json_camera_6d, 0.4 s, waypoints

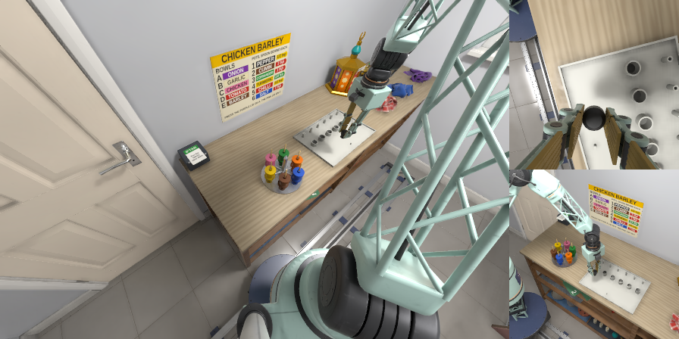R 455 -193 845, 1 57 82, -29 -79 55, 33. Base. Camera 736, 0 -58 -81
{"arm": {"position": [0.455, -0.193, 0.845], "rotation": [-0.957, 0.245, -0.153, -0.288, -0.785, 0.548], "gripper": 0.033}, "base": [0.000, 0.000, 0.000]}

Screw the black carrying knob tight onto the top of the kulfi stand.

{"arm": {"position": [0.337, -0.163, 0.781], "rotation": [-0.745, 0.542, -0.389, -0.667, -0.606, 0.433], "gripper": 0.024}, "base": [0.000, 0.000, 0.000]}
